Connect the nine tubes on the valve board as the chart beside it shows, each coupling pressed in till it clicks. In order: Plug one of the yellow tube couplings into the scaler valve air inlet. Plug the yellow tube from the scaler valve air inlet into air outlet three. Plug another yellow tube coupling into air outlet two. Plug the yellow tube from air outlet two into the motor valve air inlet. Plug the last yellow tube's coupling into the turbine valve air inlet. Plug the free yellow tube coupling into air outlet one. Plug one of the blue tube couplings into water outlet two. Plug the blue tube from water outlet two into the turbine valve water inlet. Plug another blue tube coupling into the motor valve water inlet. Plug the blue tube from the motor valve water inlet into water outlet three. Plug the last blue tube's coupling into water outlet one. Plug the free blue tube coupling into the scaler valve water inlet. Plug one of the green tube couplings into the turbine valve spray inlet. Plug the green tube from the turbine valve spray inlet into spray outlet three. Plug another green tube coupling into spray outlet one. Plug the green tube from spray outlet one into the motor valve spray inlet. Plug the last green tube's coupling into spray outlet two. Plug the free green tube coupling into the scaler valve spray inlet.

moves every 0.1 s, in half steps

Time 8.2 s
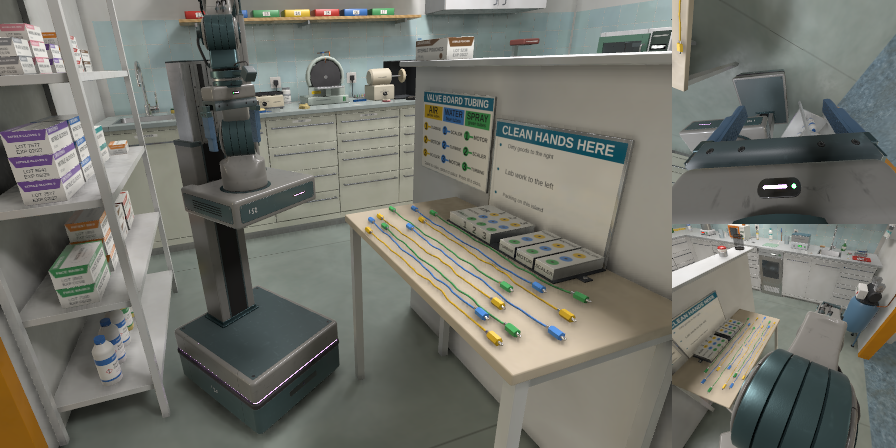C522 R439541483500600501436500423110e421454564

hold
B500500497
B500500489
B499500476
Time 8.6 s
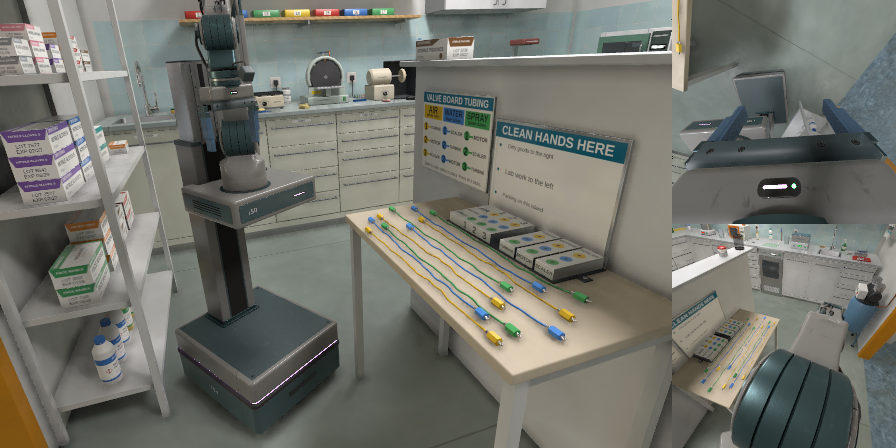C522 R438541483500600501434500425110e421454564

B499500463
R497500500 B499500452
B499500443
B499500435
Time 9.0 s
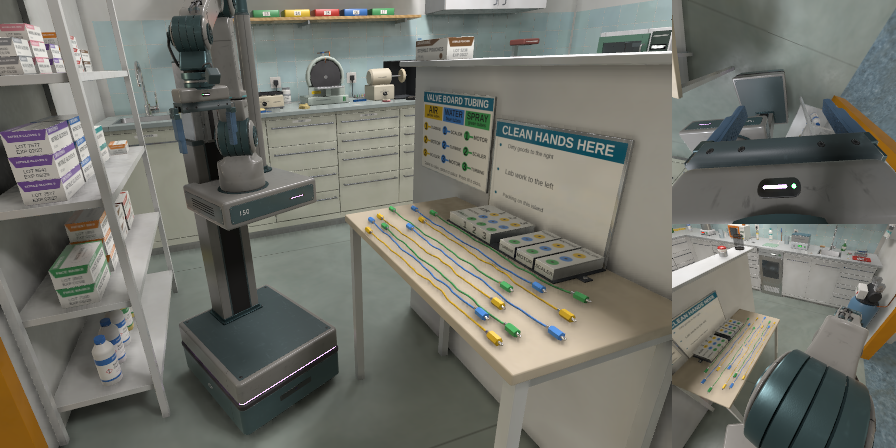C522 R423541480500600501424500435110e418454563

B499500429
B499500424
B498500420
B498500418
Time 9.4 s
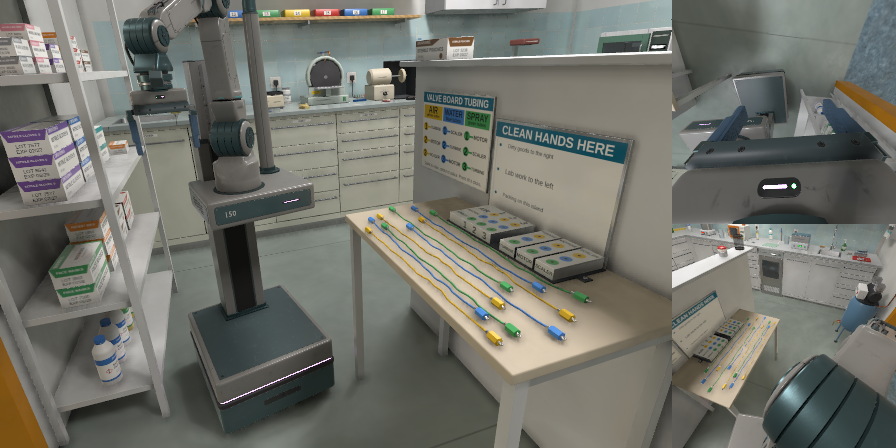C522 R399541479500600501412500453110e414454561

R498500501 B498500419
B499500421
B499500425
B498500431
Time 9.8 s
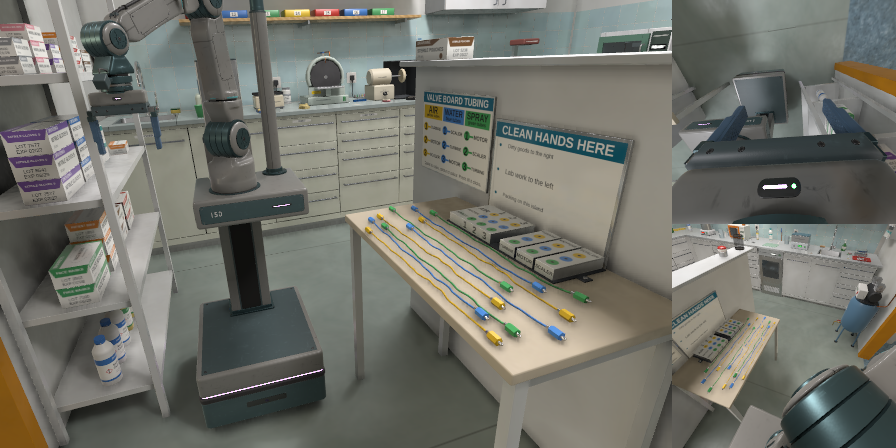C522 R376541484500600501403501475110e409454561

B498500439
B499500448
R502500499 B500500459
B499500470
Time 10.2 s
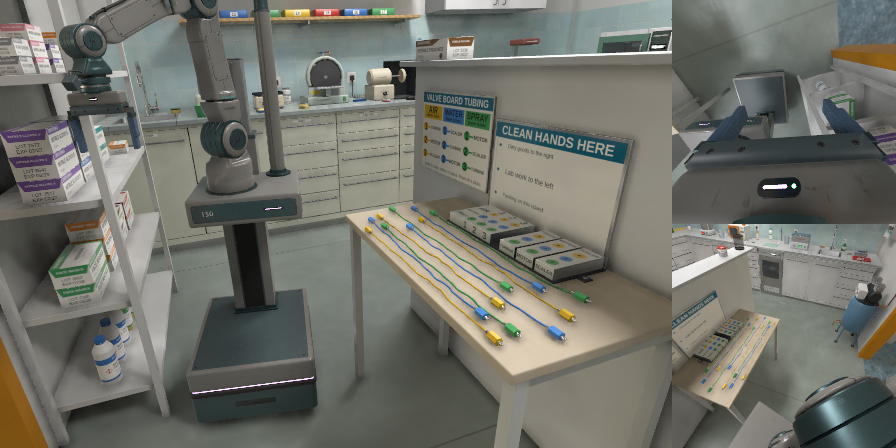C522 R362541490500600501401501489110e405454562

B499500482
B500500493
R502500499 B506500503
B514500510
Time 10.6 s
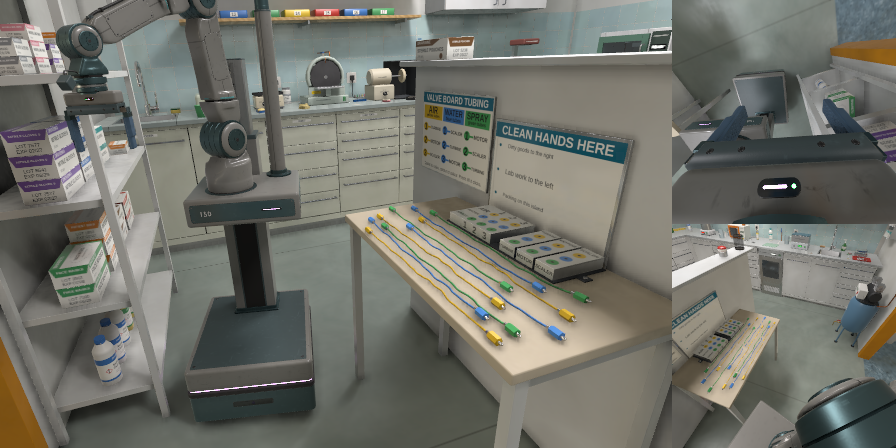C522 R361541490500600500400501490110e405454561

R502500496 B524500516
B532501521
B541501526
B549501530
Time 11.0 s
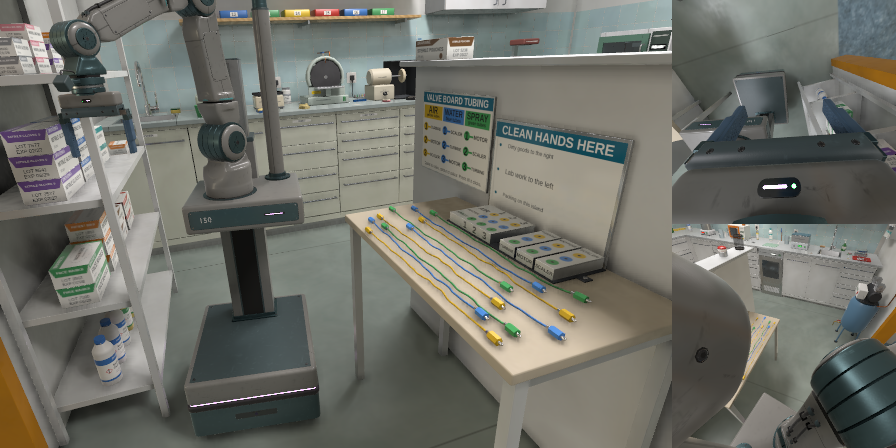C522 R369541473500600500401500484110e407454548

B556502533
B561502538
B565503540
B568503541
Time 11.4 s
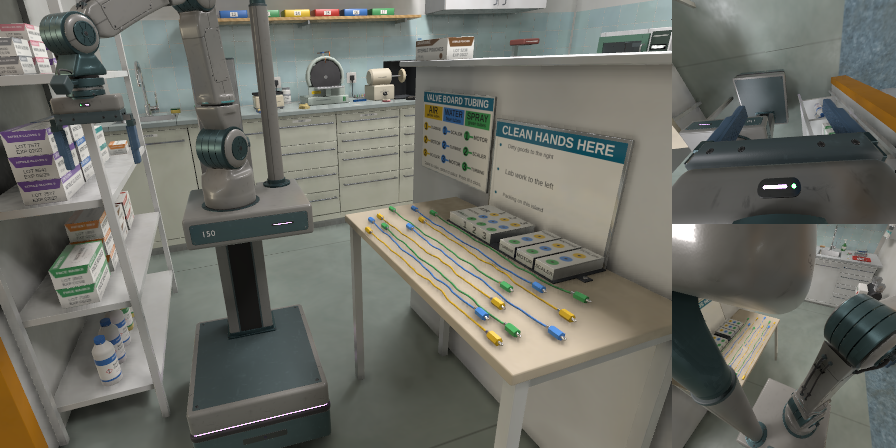C522 R386541443500600501404501473110e415454524

B571503543
B572503542
B571503542
B569503541
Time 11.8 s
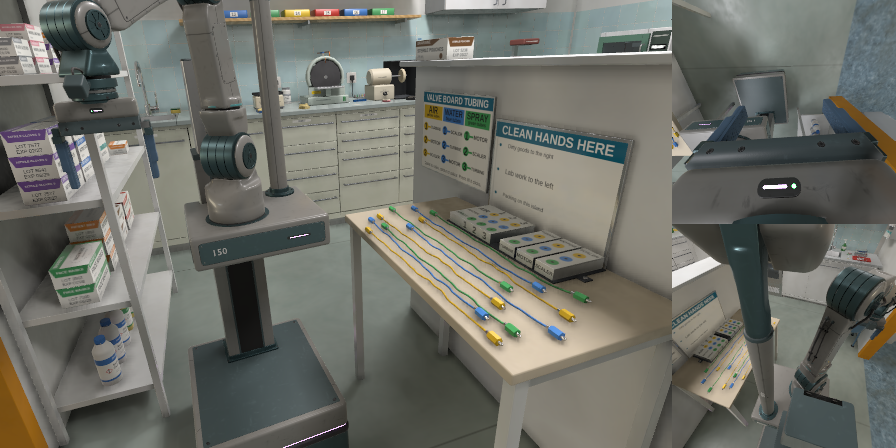C522 R408541411500600501408500461110e427454495

B566503539
B562502536
B556502532
B549502529
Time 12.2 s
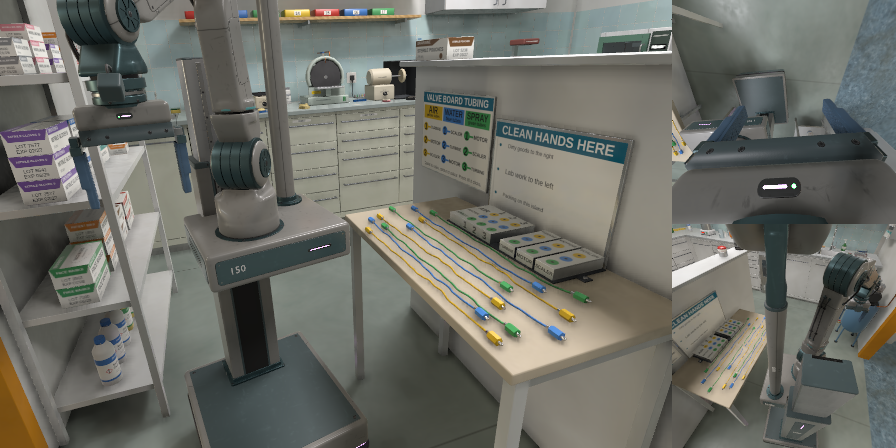C522 R430541387500600501413500451110e440454472

B542501526
B534501519
B525501514
B516501509
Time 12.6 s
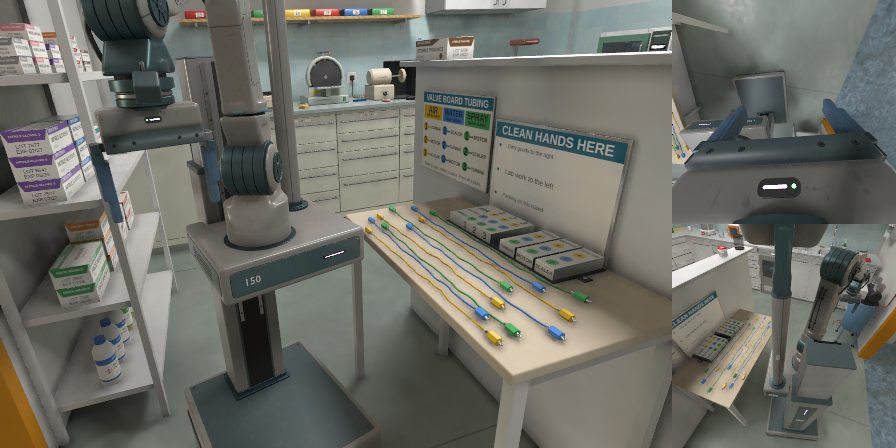C522 R443541376500600501415500447110e449454459

B506500503
hold
hold
hold
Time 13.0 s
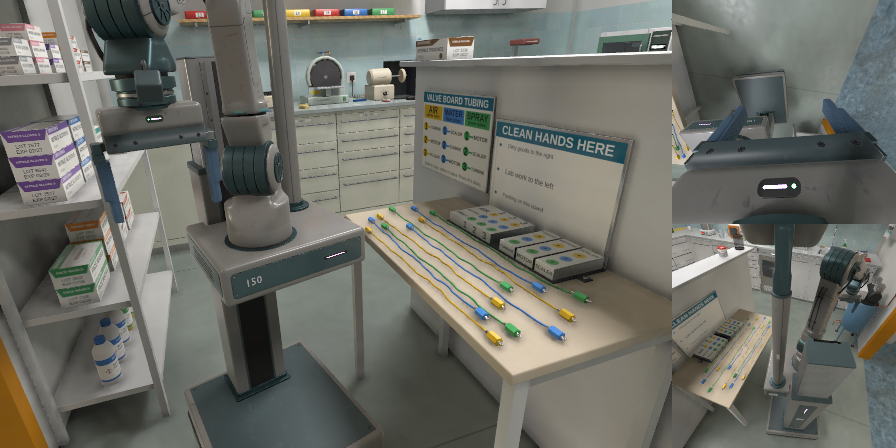C522 R443541375500600501415500447110e450454458

hold
hold
B500500500
R500508500e500508500
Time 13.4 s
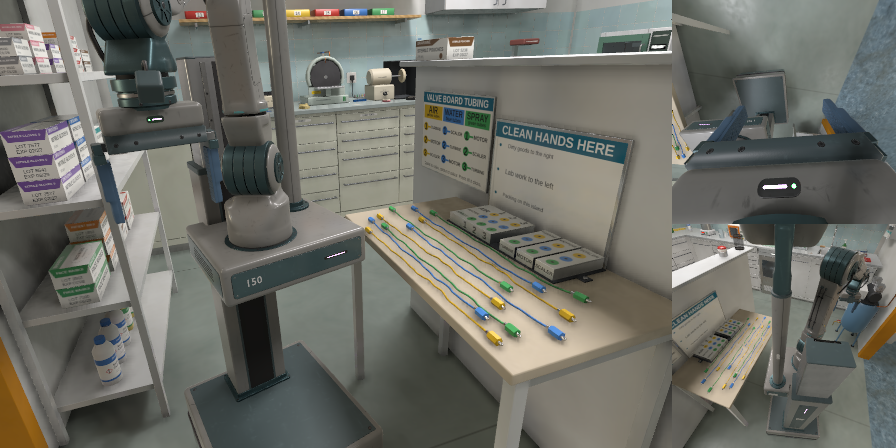C522 R443541375500600501416500447110e450454458

R500522500e500522500
R500536500e500536500
R500548500e499542498
R500554500e499544496
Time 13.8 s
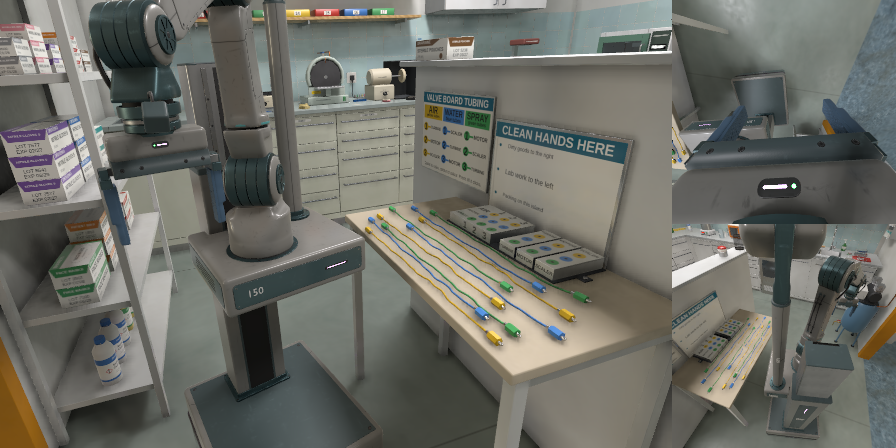C522 R443550375500600501416500447110e450460458

R500548500e500544497
R500544500e500544500
R500542500e500544500
R500544500e500544500
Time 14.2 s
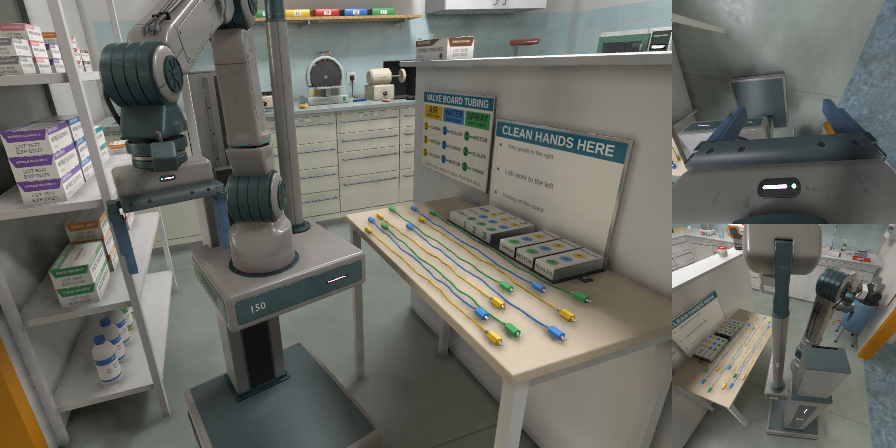C522 R443558375500600501415500447110e450470457

R500542500e500544500
R500540500e500544500
R500540500e500542500
R500536500e500542503
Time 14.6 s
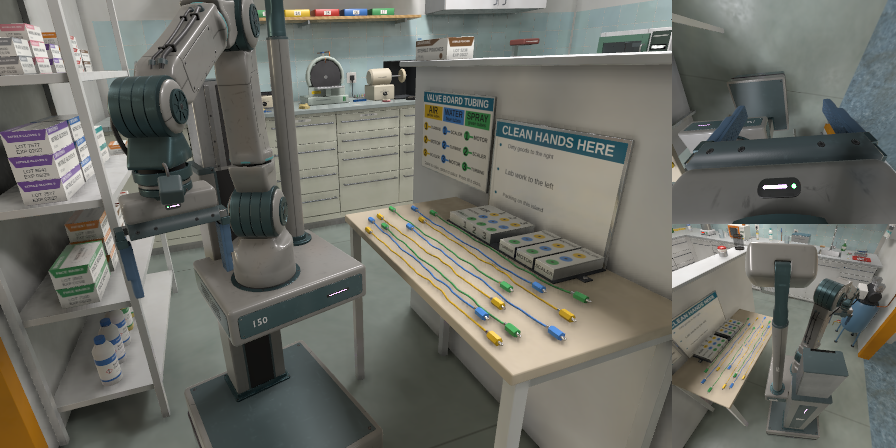C522 R443568375500600501415500447110e450479458

R500524500e501534504
hold
hold
R500500500
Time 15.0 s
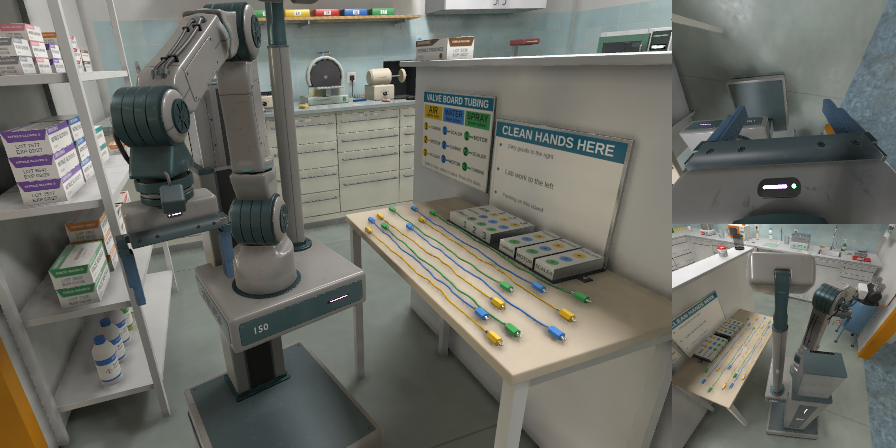C522 R443570375500600501415500447110e450483458

hold
hold
R521502492502486503496
R546504481506472505491
R566508471509460508500
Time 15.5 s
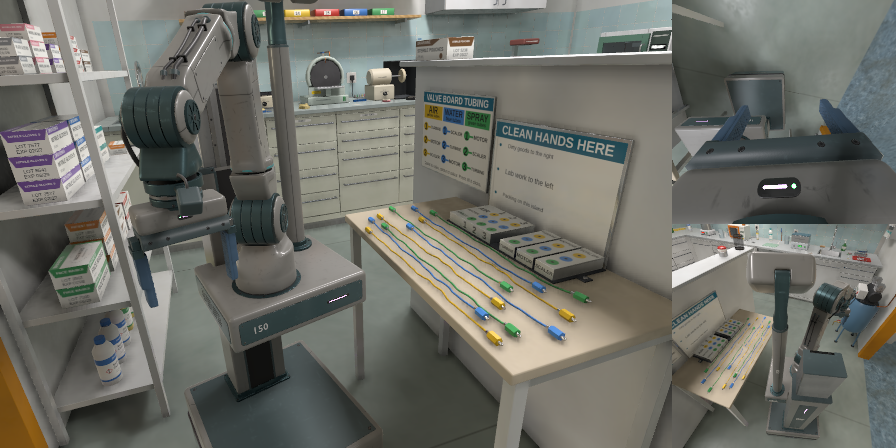C522 R448570374498600503421500438101e451483455

R576508468510452510494
R589510469510448513500
R596512471508446514494
R601512475508444514500
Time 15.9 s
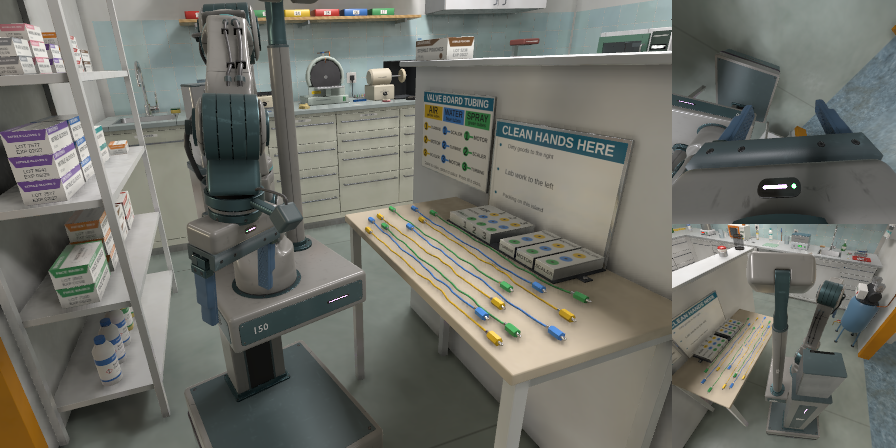C522 R466572367487599507449499414089e454485444

R602514479506444515494
R605516484505444516500
R607518490504444515493
R609520496502444516500
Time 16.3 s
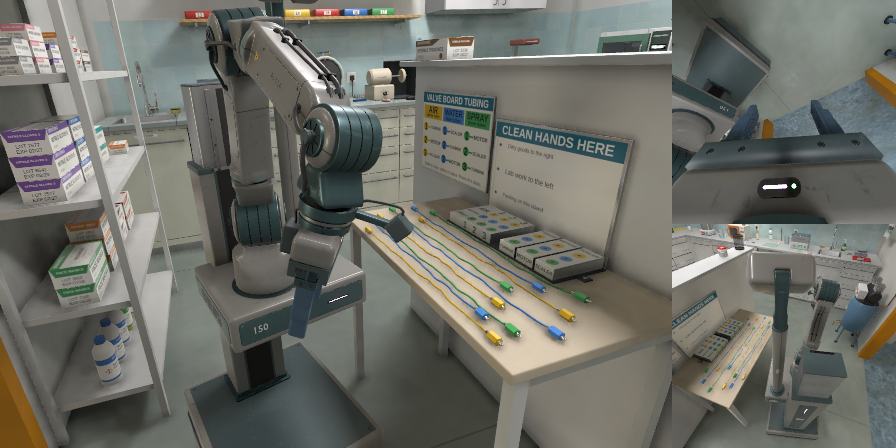C522 R488575364473596503488500401076e461489433

R611520502499444516494
R616520509498444517500
R615522514496446515494
R618524522494446515500
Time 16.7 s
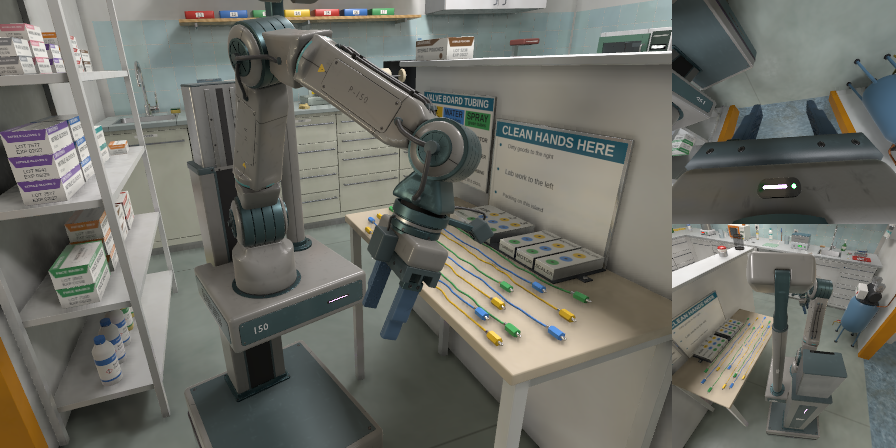C522 R512580365463592489529500404064e472494426

R619524529494444515494
R619526536491444514500
R618526542490444513494
R620526551488444511500
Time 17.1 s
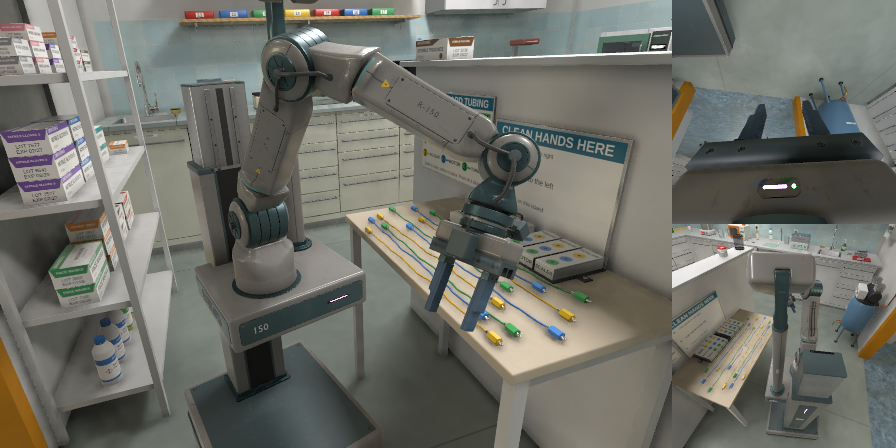C522 R537585373463587468565500424052e485499425

R620528558487444510494e560526508
R616530566486444508500
R614530573486444508494
R614530583485444506500
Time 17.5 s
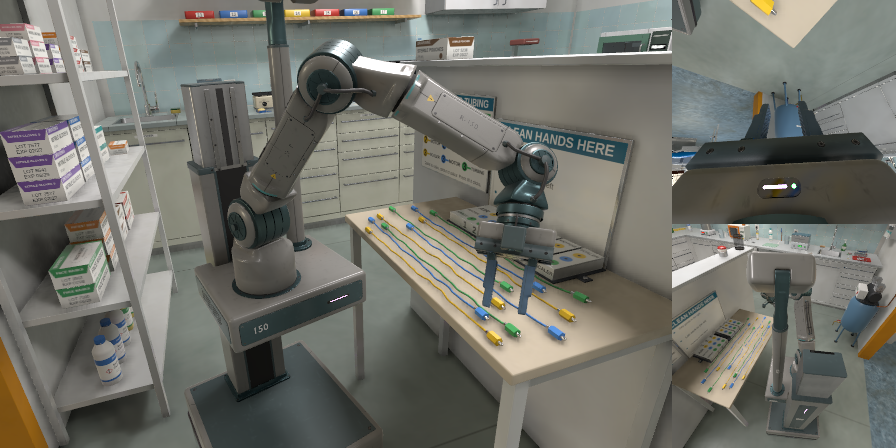C522 R562591386475580446590500457040e499504428

R610530585484446505494
R599528586485450504500
R588526582487454502500
R572522574487460500500
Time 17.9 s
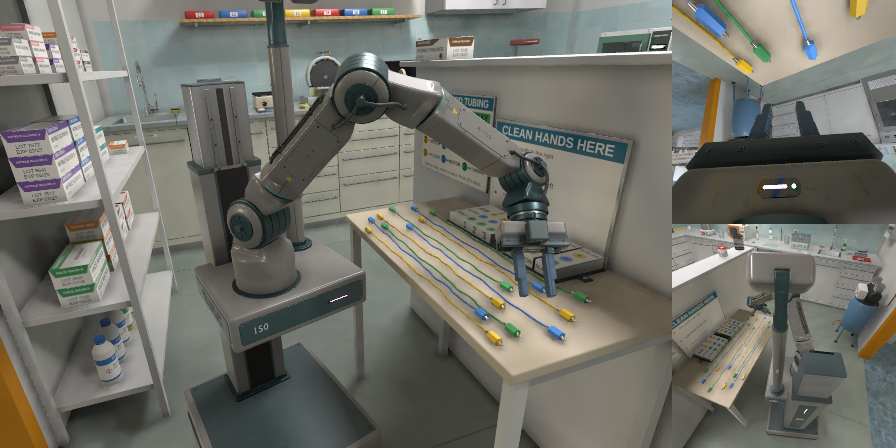C522 R583597404495573432600500493034e510510436

R558520564490468500495
R546516558492472499500e523514518
R542516553493474498500
R539514553493476498500
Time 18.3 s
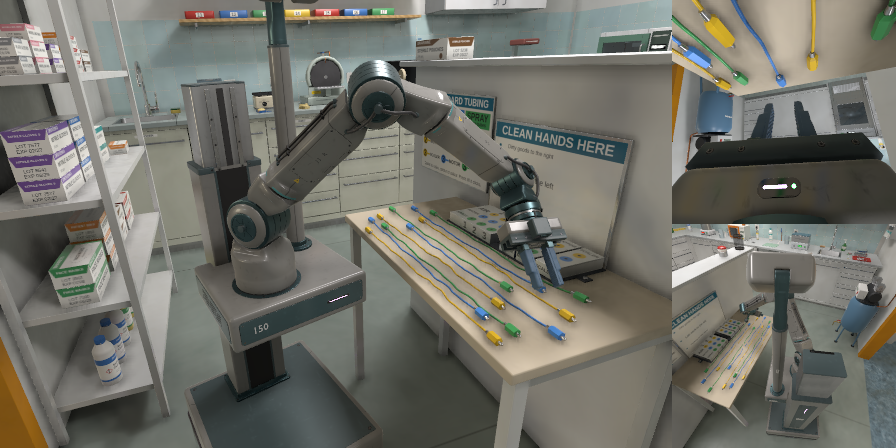C522 R594601417511568428599500514029e516513441

R537514553494478499496
R533514548494480499500
R529510539494482499500
R521506529496486498500
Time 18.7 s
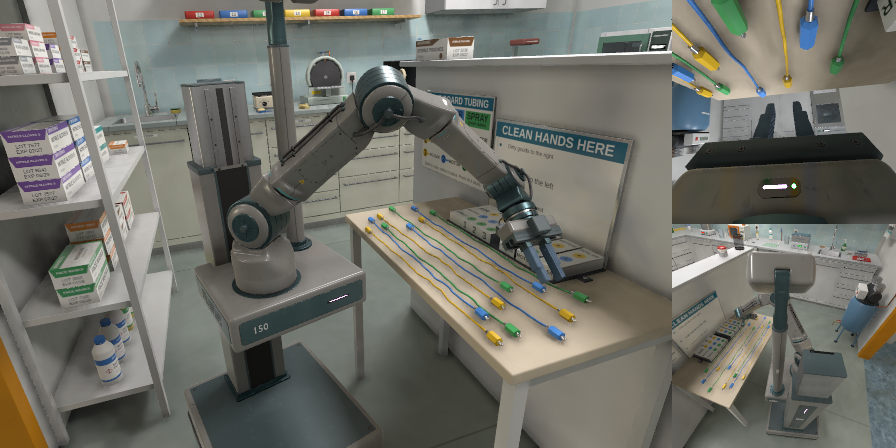C522 R601604427522565427596500529025e520515446

R514504519499490498500
R506504508
hold
hold
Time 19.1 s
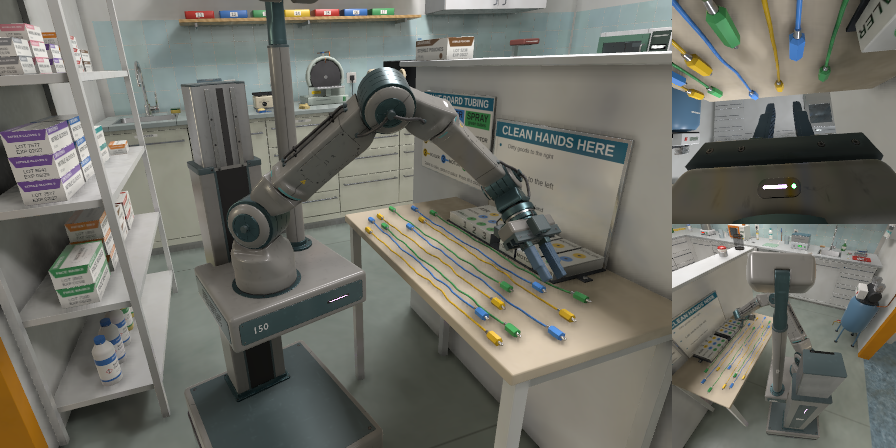C522 R603605430525565428594500533025e521516447

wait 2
R500510490
R501522482498502501500
R501534472
R502538469
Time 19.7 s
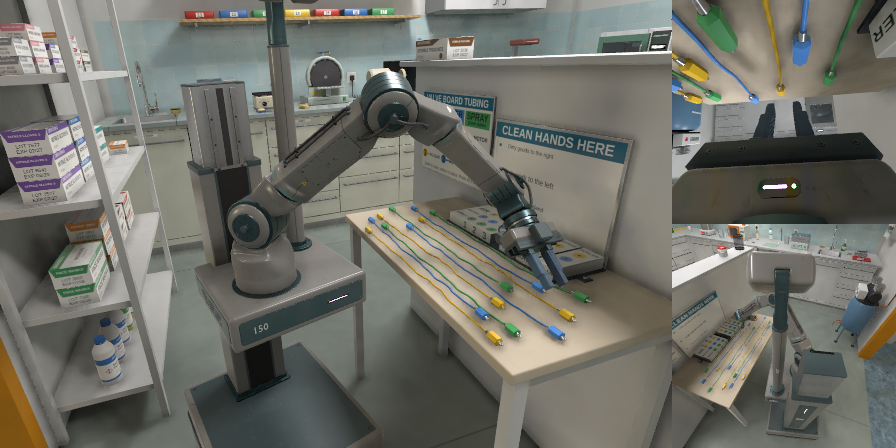C522 R603608427524564427595500532025e522518446

R502536466
R505532469500502500500
R507524475
R507518480
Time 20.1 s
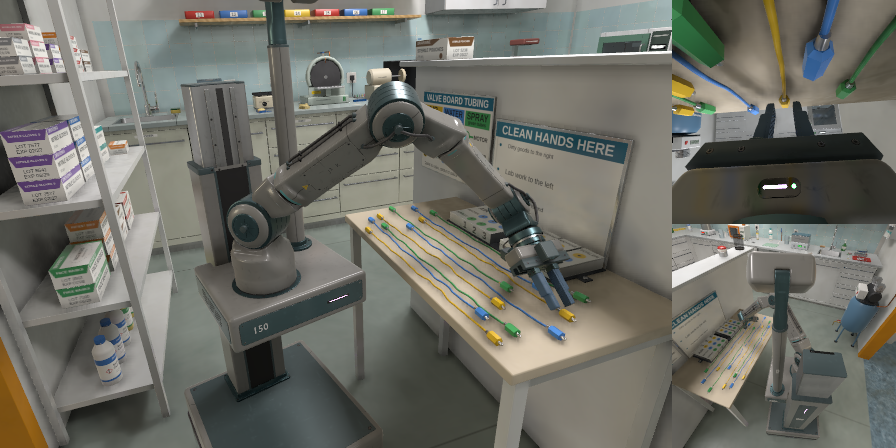C522 R604616420524564427595501531025e525522443

R505510486
R501508492
hold
hold
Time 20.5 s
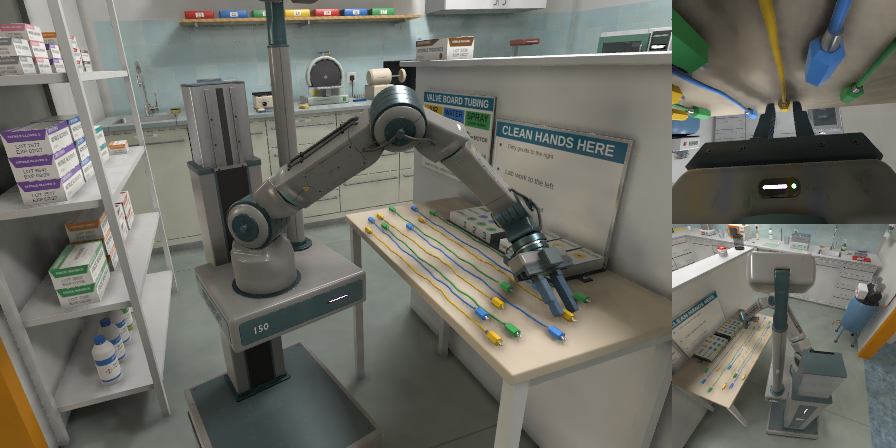C522 R605617418524564427595501531025e526524442

R500500500499500498475
hold
hold
hold
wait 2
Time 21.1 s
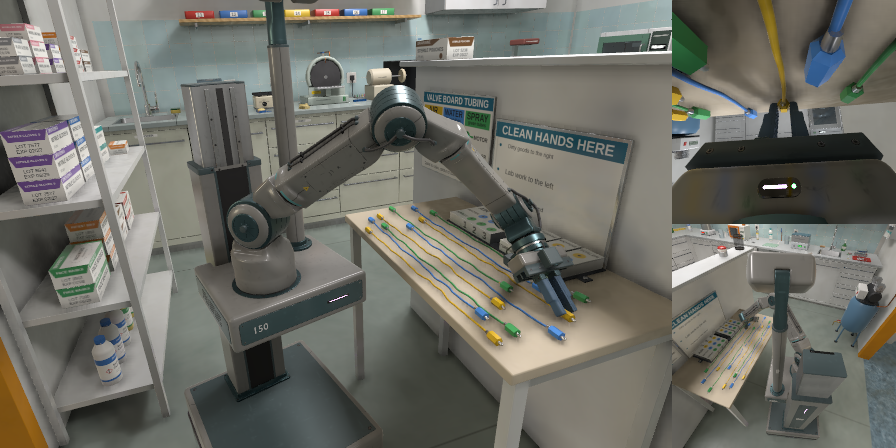C522 R605617418524564427595500531016e526524442

R498484501508504501500
R498468504515510504500
R496458508522516503500
R495460514530520503500e482490476
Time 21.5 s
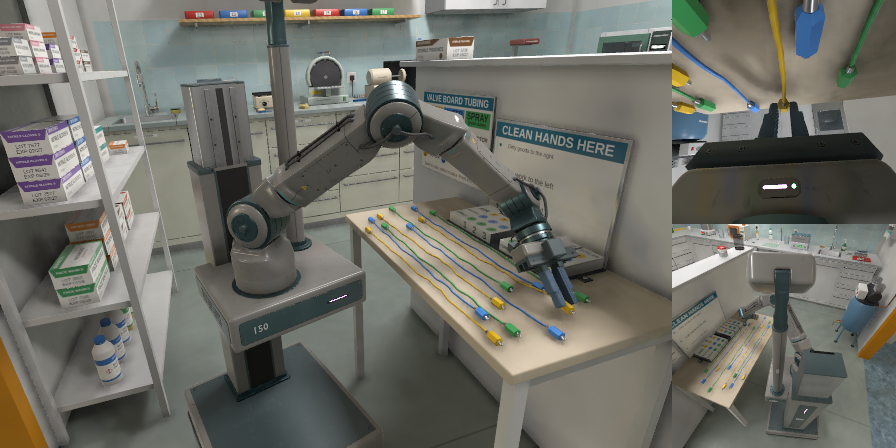C522 R605612419518571432597499525016e523521440

R495462521537524503500e483494470
R493468525541528502500
R494474532543530501500
R495476534544532499500
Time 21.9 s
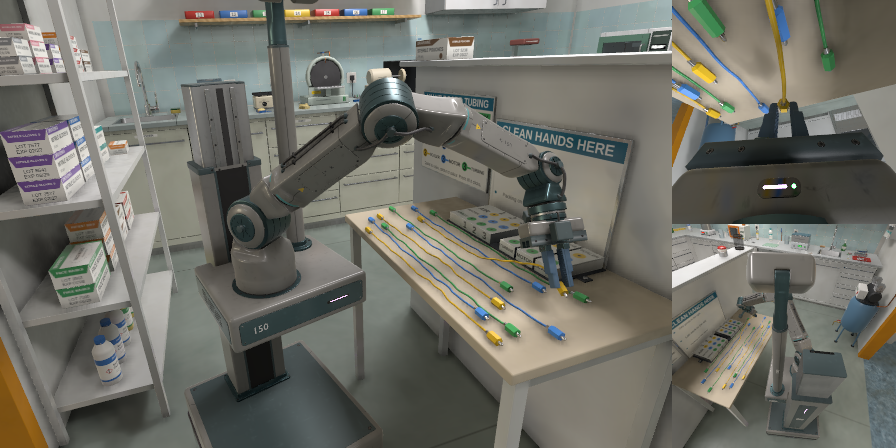C522 R603605425506588452600496505016e520520435

R495478534544532499500
R498476534543530498500
R502476536544530495500
R510478540544530495500
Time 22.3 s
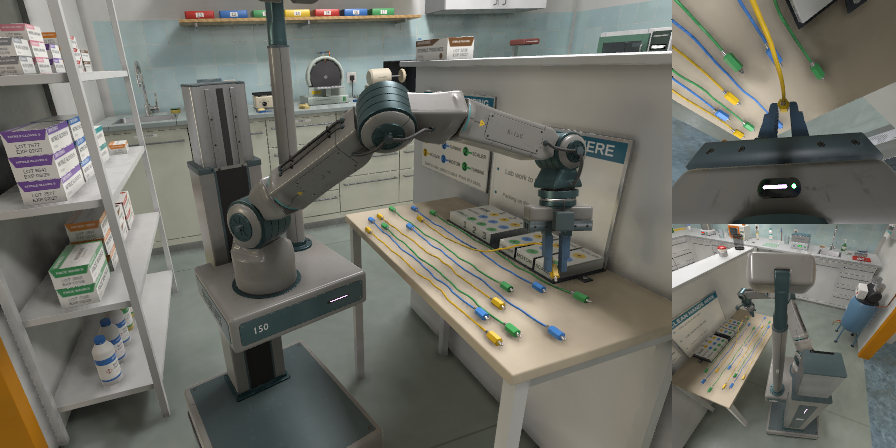C522 R603600432500598482598497481016e518521429

R521484542543530491500
R532488546542530486500
R541488549540530480500
R548492551539530479500
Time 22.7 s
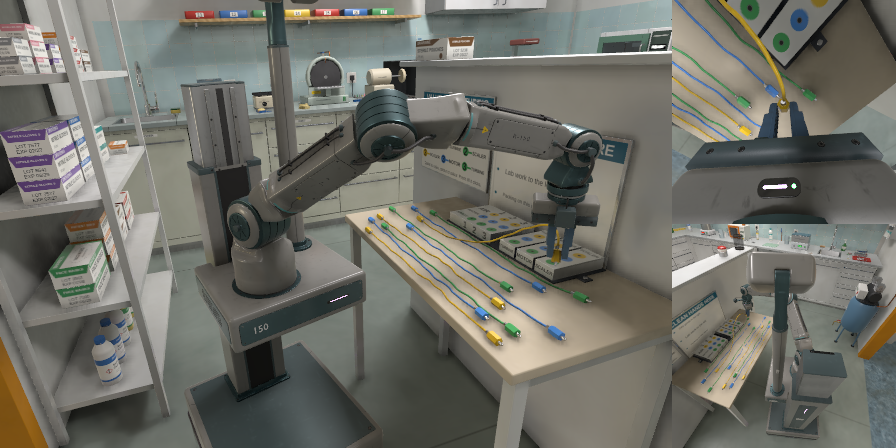C522 R609597442508599512591497459016e518524424

R551492552539532479500
R553492551538532477500
R553494551536528478500e499520476
R554498549532526479500e505524479
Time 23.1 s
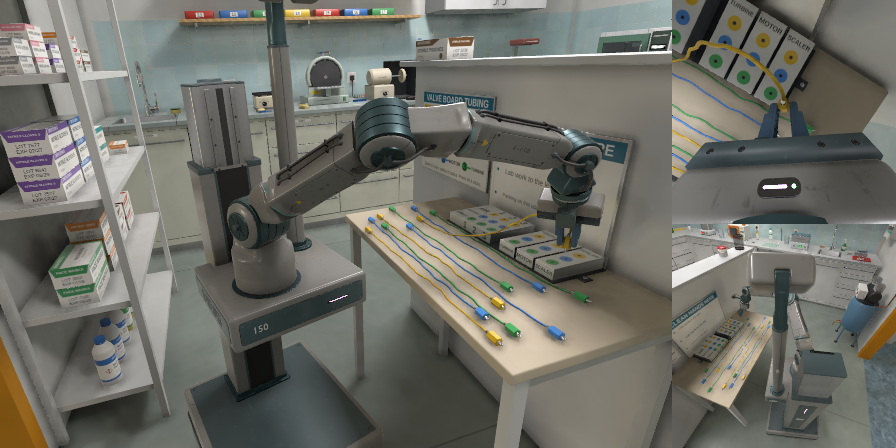C522 R620596453528590534579498439016e518528420

R556504548526522481500
R553510548520518483500
R548514544515514486500
R542514536512510489500
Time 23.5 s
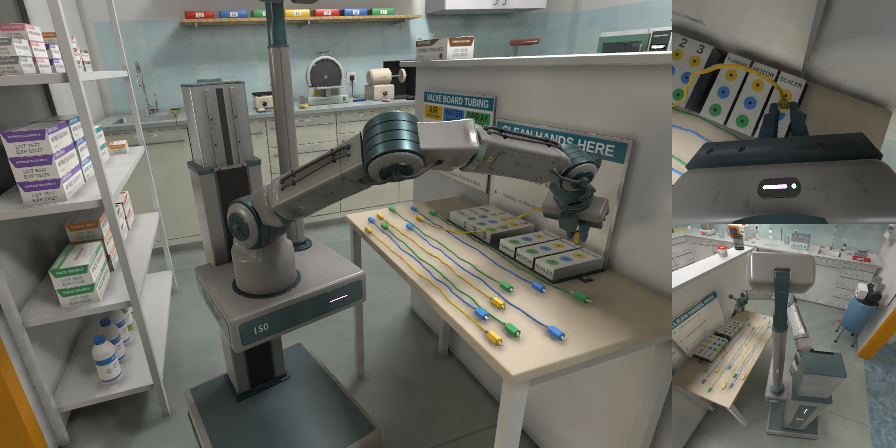C522 R631597463543580542570501428016e521533420

R532510526507506492500
R519508516504504495500
R508502507
hold
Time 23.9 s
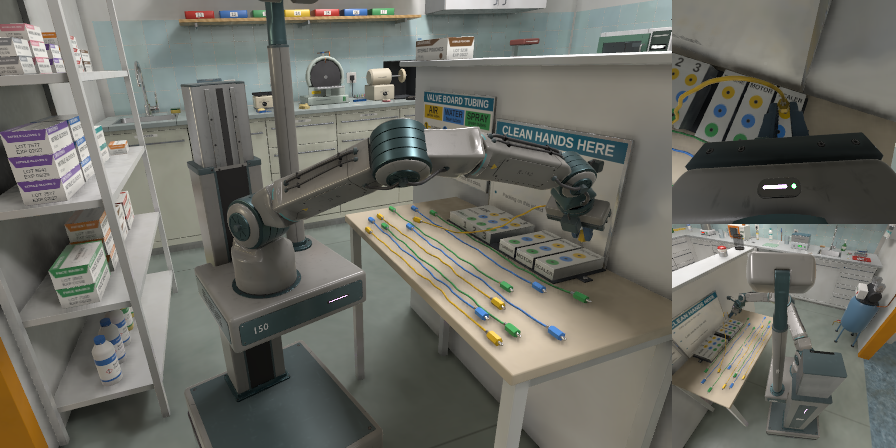C522 R636599467547577543567500426016e524535421

hold
R500500500
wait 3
R500508500
R500516500500502497500
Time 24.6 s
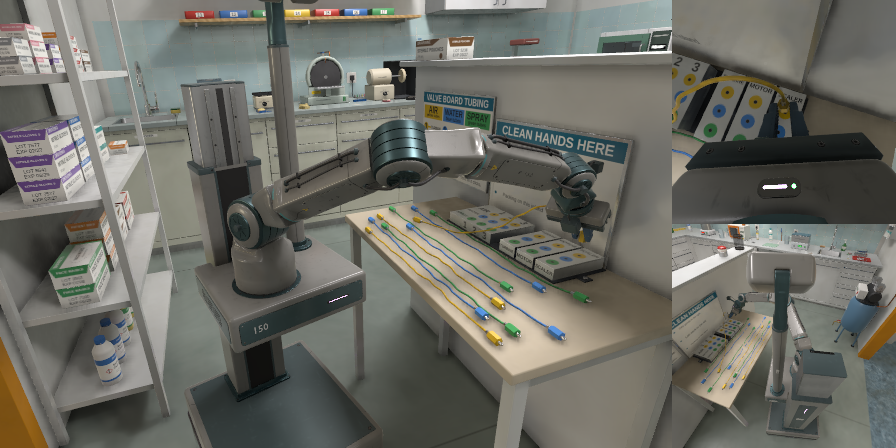C522 R636600467548577543567500426016e524536422

R500522500
R499520498499500498500
R500518500
R501514502
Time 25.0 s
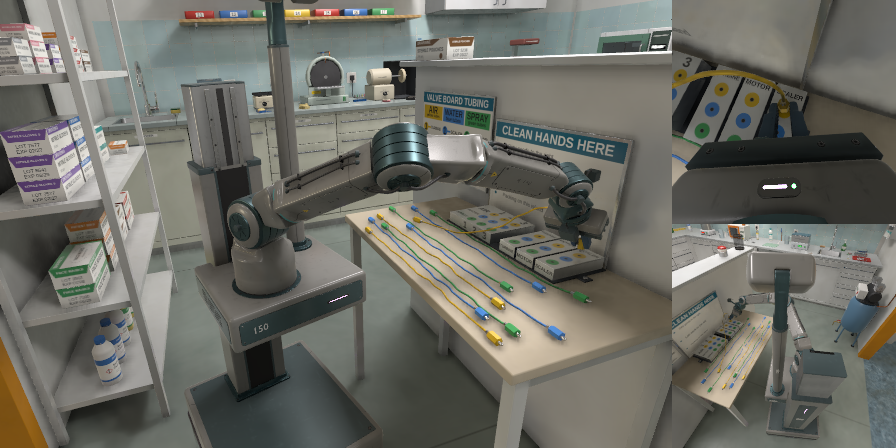C522 R636604467549576543567499426016e525537421

R500514500
R500516500
R499520498
R500524500
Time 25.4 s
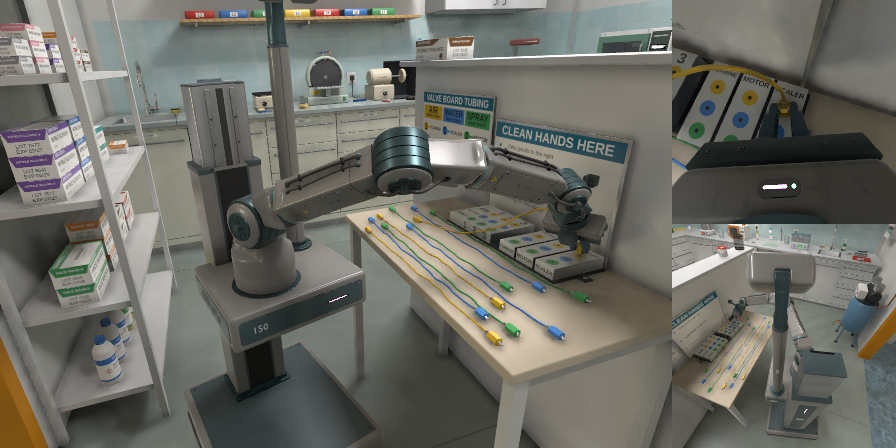C522 R636607467549576543567499426016e525538420

R500530500
R500534500
R500532500
R500522500
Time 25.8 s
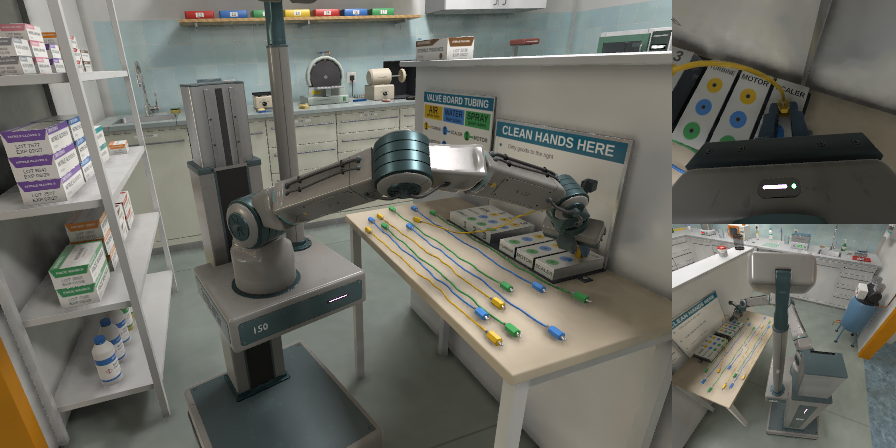C522 R636609467550575544567499426016e525540419

R500510500
R500500500
R500498500
hold
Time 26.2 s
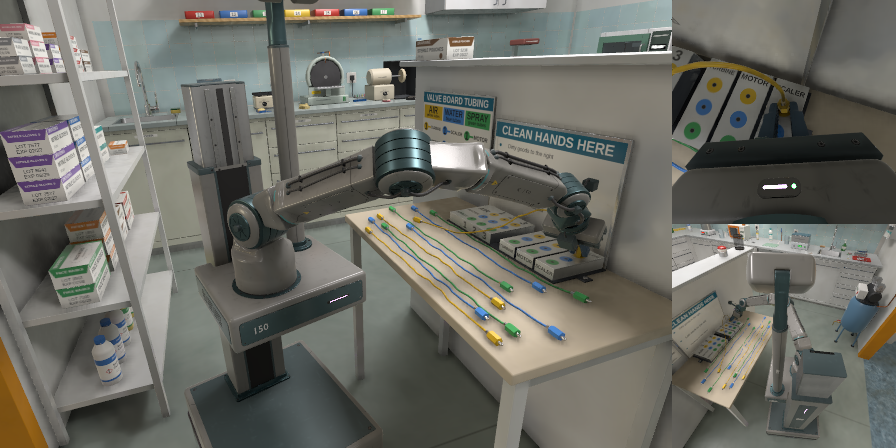C522 R636609467549576543567499426016e525539420

hold
R500498500500500500510
R500498500500500500508
hold
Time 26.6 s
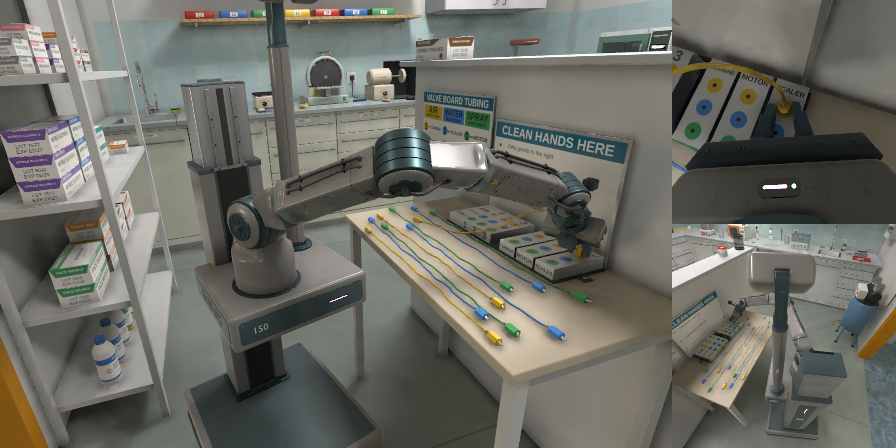C522 R636609467549576543567499426024e526539420

hold
R492490493
R480470483498502501500
R465452469496508505500
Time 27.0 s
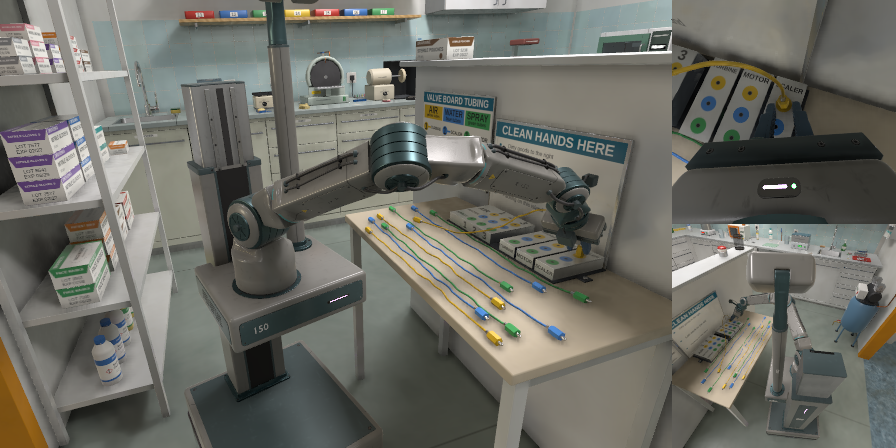C522 R633605465549577542566499425024e524537420

R452444459494512512500
R437450459492520519500
R425460469487526527500
R412474496487532532500
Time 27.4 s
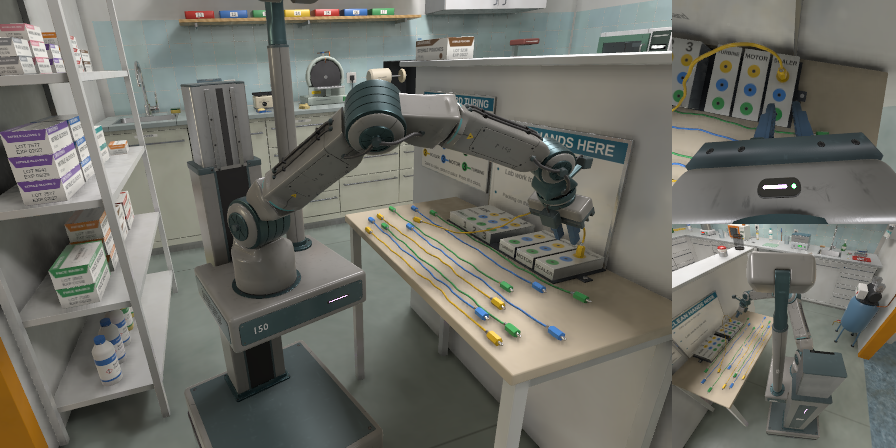C522 R620595457542586528553502415024e514520423

R401490521486536538500
R392500543488538541500
R386502562489538543500
R384506571491538544500e480458570
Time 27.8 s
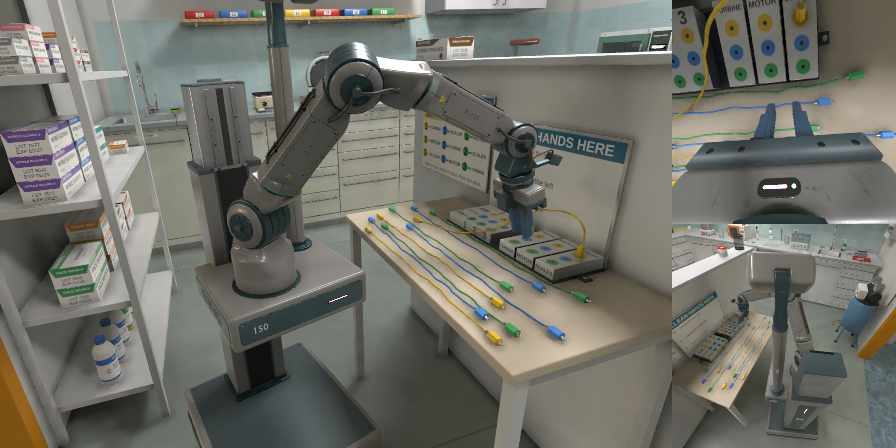C522 R597595467521597512526506404024e506505439

R381506578491538544500e484470562
R386506577492540543500
R389504582495540544500
R404508589498538544500
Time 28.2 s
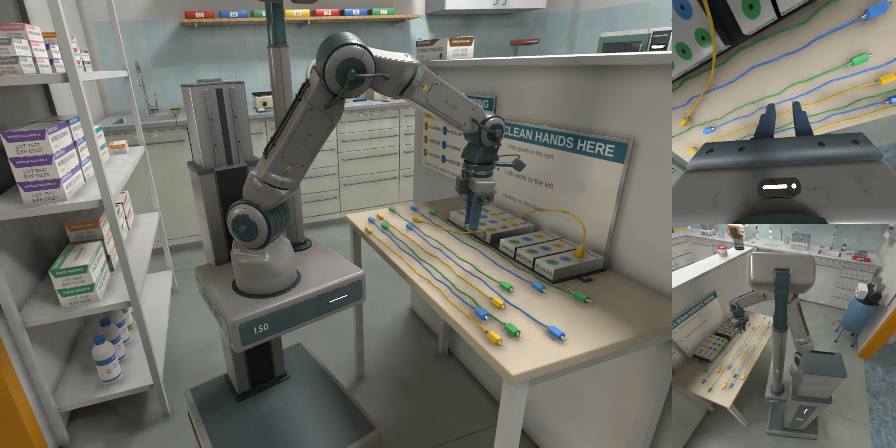C522 R573596483493600505496504400024e503500451

R423514602503538545500
R449518615508538544500
R473522625514538542500
R489524633518538541500
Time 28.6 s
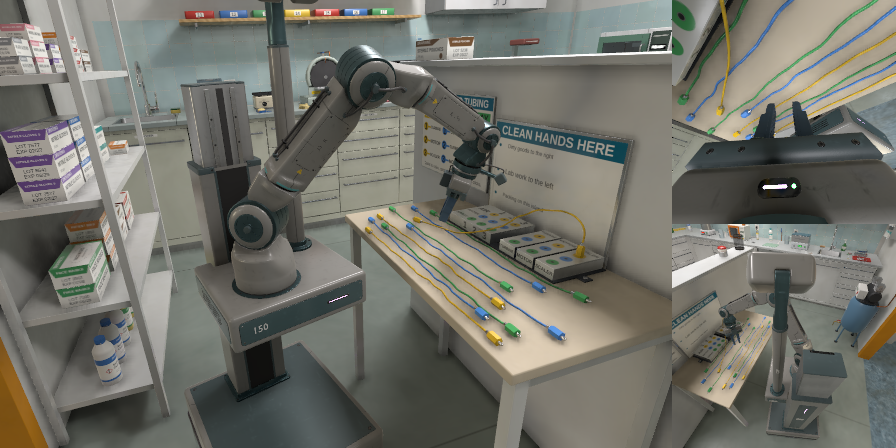C522 R564599507466593516467504406024e512506458

R497526637521540542500
R498526636520540540500
R499526630521538539500
R500526614521536535500
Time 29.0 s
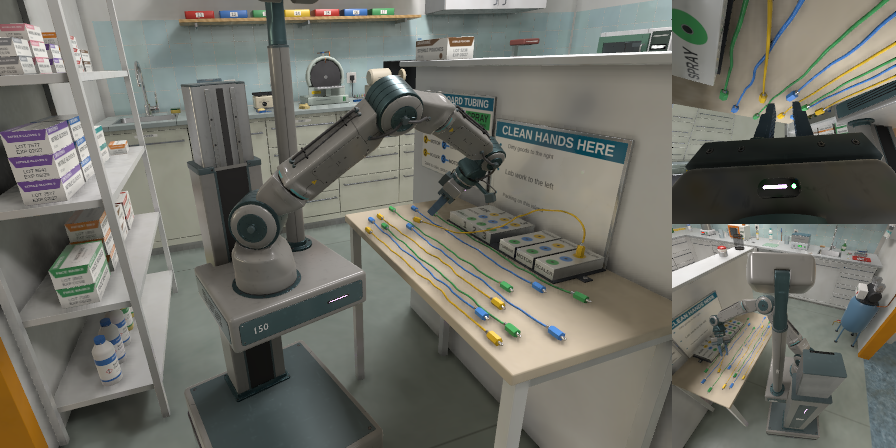C522 R563605534449576540441503419024e527520464

R502526590517532530500
R502524560514524522500
R502518533511516514500
R501512514508510507500
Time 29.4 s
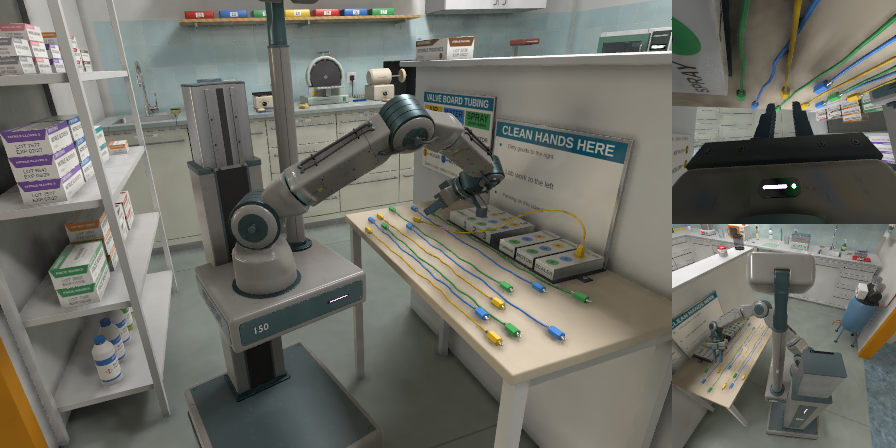C522 R563609545446565553430499429024e533530466

hold
hold
hold
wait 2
R493504498500510500500
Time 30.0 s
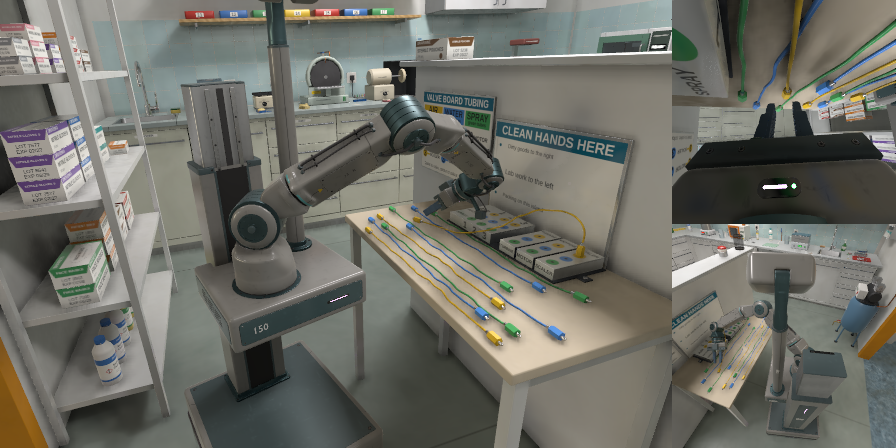C522 R563610546446564555428500430024e533531465

R486508498500520500500
R482512503499522498500
R483518510499518498500
R480522517500512500500e497498490
